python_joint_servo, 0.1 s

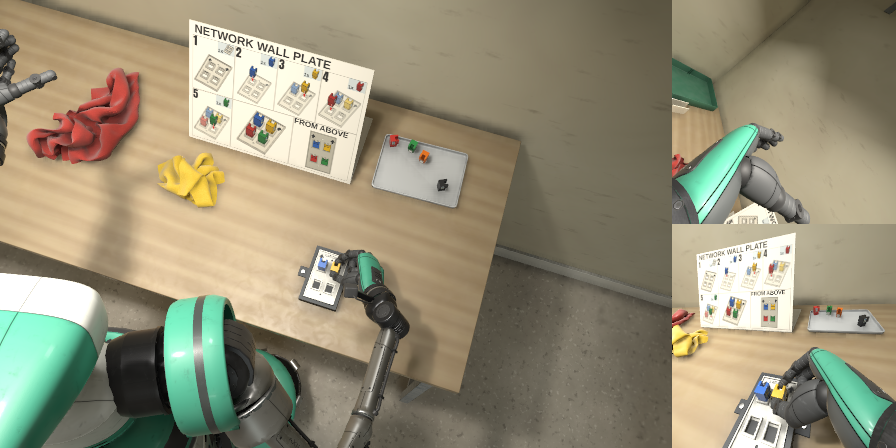R joints -50 22 40 110 98 -43 -14, 259 -428 44, 32 61 -72, 89 -46 1, 7, tips 17 31 124, 16 61 125, 7 45 63, -10 43 56, -22 42 51. L joints 47 14 -29 129 1 -77 124, 516 25 550, 64 -77 4, -77 -64 8, 96, tips 15 12 123, 21 -106 124, 4 -106 125, -13 -107 122, -28 -104 102. Torso joints 330. Base. Camera -124 -365 1339, 35 -5 -93, -15 -99 0
right.servo_j([-0.865, 0.382, 0.703, 1.912, 1.709, -0.755, -0.243])
right.gripper.move(0.007)
right.move_thumb(0.017, 0.031, 0.124)
right.move_index(0.016, 0.061, 0.125)
right.move_middle(0.007, 0.045, 0.063)
right.move_ring(-0.010, 0.043, 0.056)
right.move_little(-0.022, 0.042, 0.051)
left.servo_j([0.818, 0.251, -0.504, 2.256, 0.011, -1.344, 2.165])
left.gripper.move(0.096)
left.move_thumb(0.015, 0.012, 0.123)
left.move_index(0.021, -0.106, 0.124)
left.move_middle(0.004, -0.106, 0.125)
left.move_ring(-0.013, -0.107, 0.122)
left.move_little(-0.028, -0.104, 0.102)
torso.move(0.330)
base.move(0.000, 0.000, 0.000)

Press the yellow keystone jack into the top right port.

right.servo_j([-0.864, 0.382, 0.701, 1.910, 1.707, -0.754, -0.244])
right.gripper.move(0.000)
right.move_thumb(0.022, 0.068, 0.106)
right.move_index(0.023, 0.025, 0.106)
right.move_middle(0.007, 0.045, 0.065)
right.move_ring(-0.010, 0.042, 0.056)
right.move_little(-0.021, 0.041, 0.052)
left.servo_j([0.818, 0.250, -0.505, 2.255, 0.011, -1.344, 2.165])
